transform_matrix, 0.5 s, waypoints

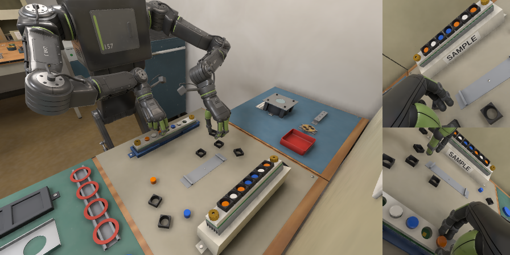R 345 -2 55, 0 0 -100, 100 -1 0, 20, tips 15 30 124, 24 65 125, 6 64 125, -10 43 56, -22 42 51. L 528 127 88, 0 0 -100, -100 0 0, 25, tips 15 -27 124, 24 -67 126, 6 -67 125, -10 -40 66, -22 -39 60. Base. Camera 870 -289 520, -60 52 -61, 65 76 1
right matrix: 0.010 1.000 0.003 0.345 1.000 -0.010 0.004 -0.002 0.004 0.003 -1.000 0.055; gripper: 0.020; thumb: 0.015 0.030 0.124; index: 0.024 0.065 0.125; middle: 0.006 0.064 0.125; ring: -0.010 0.043 0.056; little: -0.022 0.042 0.051
left matrix: -0.003 -1.000 0.001 0.528 -1.000 0.003 -0.004 0.127 0.004 -0.001 -1.000 0.088; gripper: 0.025; thumb: 0.015 -0.027 0.124; index: 0.024 -0.067 0.126; middle: 0.006 -0.067 0.125; ring: -0.010 -0.040 0.066; little: -0.022 -0.039 0.060
base: 0.000 0.000 0.000

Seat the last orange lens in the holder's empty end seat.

right matrix: 0.011 1.000 0.001 0.373 1.000 -0.011 0.001 -0.031 0.001 0.001 -1.000 0.080; gripper: 0.026; thumb: 0.015 0.027 0.124; index: 0.024 0.067 0.126; middle: 0.006 0.068 0.126; ring: -0.010 0.041 0.063; little: -0.021 0.040 0.057
left matrix: -0.008 -1.000 -0.005 0.528 -1.000 0.008 0.002 0.127 -0.002 0.005 -1.000 0.087; gripper: 0.026; index: 0.024 -0.068 0.125; ring: -0.010 -0.041 0.065; little: -0.021 -0.039 0.060
